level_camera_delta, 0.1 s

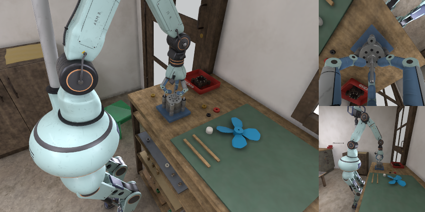R 80 545 767, 0 100 0, -71 0 70, 30, tips 0 -23 131, 20 11 131, -20 11 132. Base. Camera 666, 1 63 77, 100 -1 0

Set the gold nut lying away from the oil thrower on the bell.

R498443502500502500503t500498501i501501501m499501500
